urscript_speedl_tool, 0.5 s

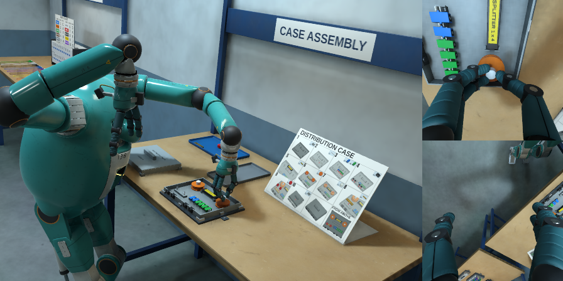R -186 399 1032, 1 100 0, 19 0 98, 126, tips 0 -75 146, 12 74 147, -12 74 147. L 118 723 1405, 0 100 0, 79 0 61, 9, tips 0 13 145, 12 -12 146, -12 -13 146. Base. Camera 780, 3 34 94, 100 -9 0

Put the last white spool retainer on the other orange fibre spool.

speedl(in_tool([0.000, 0.000, 0.000, 0.00, 0.00, 0.00]), a=5) # right
rq_move(0) # right
set_thumb([0.000, 0.000, 0.000]) # right
set_index([0.000, 0.000, 0.000]) # right
set_middle([0.000, 0.000, 0.000]) # right
speedl(in_tool([-0.002, 0.000, 0.010, 0.00, 0.00, 0.00]), a=5) # left
rq_move(255) # left
set_thumb([0.000, 0.003, 0.001]) # left
set_index([0.000, -0.003, 0.001]) # left
set_middle([0.000, 0.000, 0.000]) # left
set_base([0.000, 0.000, 0.000])
